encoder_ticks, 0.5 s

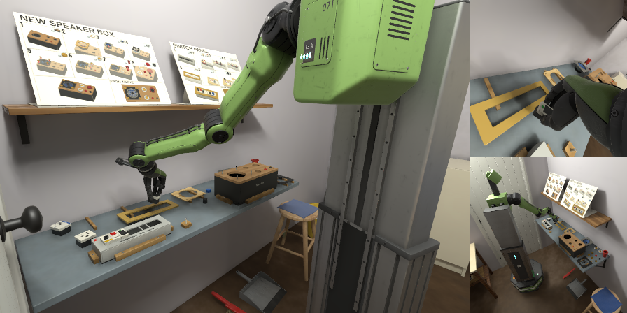R joints 16 36 51 -85 113, 365 -582 870, 3 -2 -100, -62 -79 0, 18, tips 16 30 124, 24 64 125, 7 64 125, -10 43 55. Torso joints 881. Base. Camera 455 365 1271, -41 -88 -25, -91 42 3
2228,2456,2629,1085,3337,18,16,30,124,24,64,125,7,64,125,-10,43,55,881,0,0,2048

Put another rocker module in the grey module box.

2394,2392,2474,950,3458,3,20,61,112,21,46,119,6,50,119,-10,42,56,881,0,0,2048
